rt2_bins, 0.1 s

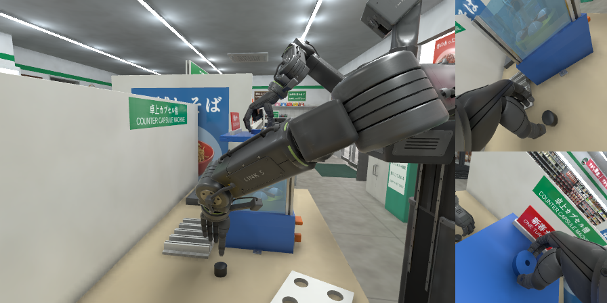R 434 -15 1102, 1 0 -100, 100 1 1, 39, tips 13 13 104, 20 65 105, 5 64 105, -9 36 47, -18 35 43. L 510 223 839, -1 0 -100, -25 97 0, 45, tips 13 -11 105, 17 -68 105, 3 -68 106, -11 -68 102, -23 -69 91. Base. Camera 412 766 1142, 15 -98 -14, -99 -15 1

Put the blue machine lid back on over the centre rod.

0 127 129 122 128 128 128 179 128 128 128 128 128 128 128 128 128 128 128 128 128 128 128 128 128 128 128 128 128 114 128 128 128 128 128 128 128 128 128 128 128 128 128 128 128 128 128 128
